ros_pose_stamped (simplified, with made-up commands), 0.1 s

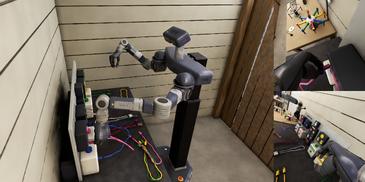R 402 -427 336, 13 33 -94, 76 58 31, 24, tips 15 27 124, 24 66 125, 6 67 126, -10 40 66, -21 39 59. L 630 351 236, 27 -36 -89, 14 -90 40, 0, tips 15 -40 125, 23 -56 126, 9 -53 126, -10 -41 60, -22 -41 54. Base. Camera 620 1152 1014, -22 -83 -51, -97 25 2
right_pose: {position: {x: 0.4020, y: -0.4275, z: 0.3363}, orientation: {x: -0.423, y: -0.888, z: -0.180, w: 0.012}}
right_gripper: {position: 0.0240}
right_thumb: {thumb_x: 0.0147, thumb_y: 0.0272, thumb_z: 0.1240}
right_index: {index_x: 0.0240, index_y: 0.0658, index_z: 0.1252}
right_middle: {middle_x: 0.0063, middle_y: 0.0665, middle_z: 0.1255}
right_ring: {ring_x: -0.0096, ring_y: 0.0401, ring_z: 0.0656}
right_little: {little_x: -0.0213, little_y: 0.0392, little_z: 0.0592}
left_pose: {position: {x: 0.6300, y: 0.3506, z: 0.2362}, orientation: {x: 0.968, y: 0.096, z: 0.121, w: 0.197}}
left_gripper: {position: 0.0001}
left_thumb: {thumb_x: 0.0146, thumb_y: -0.0397, thumb_z: 0.1252}
left_index: {index_x: 0.0233, index_y: -0.0562, index_z: 0.1264}
left_middle: {middle_x: 0.0092, middle_y: -0.0533, middle_z: 0.1260}
left_ring: {ring_x: -0.0098, ring_y: -0.0413, ring_z: 0.0596}
left_little: {little_x: -0.0217, little_y: -0.0405, little_z: 0.0541}
base: {forward: 0.0000, left: 0.0000, turn_left: 0.000}

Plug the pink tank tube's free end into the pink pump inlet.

right_pose: {position: {x: 0.4068, y: -0.4278, z: 0.3343}, orientation: {x: -0.423, y: -0.888, z: -0.179, w: 0.014}}
right_thumb: {thumb_x: 0.0149, thumb_y: 0.0270, thumb_z: 0.1240}
right_index: {index_x: 0.0240, index_y: 0.0654, index_z: 0.1252}
right_middle: {middle_x: 0.0062, middle_y: 0.0661, middle_z: 0.1255}
right_ring: {ring_x: -0.0096, ring_y: 0.0400, ring_z: 0.0657}
right_little: {little_x: -0.0214, little_y: 0.0389, little_z: 0.0592}
left_pose: {position: {x: 0.6505, y: 0.3446, z: 0.2359}, orientation: {x: 0.966, y: 0.087, z: 0.138, w: 0.203}}
left_gripper: {position: 0.0000}
left_thumb: {thumb_x: 0.0188, thumb_y: -0.0727, thumb_z: 0.1091}
left_index: {index_x: 0.0200, index_y: -0.0382, index_z: 0.1184}
left_middle: {middle_x: 0.0049, middle_y: -0.0375, middle_z: 0.1170}
left_ring: {ring_x: -0.0098, ring_y: -0.0422, ring_z: 0.0589}
left_little: {little_x: -0.0214, little_y: -0.0406, little_z: 0.0540}
base: {forward: -0.0002, left: 0.0001, turn_left: 0.000}
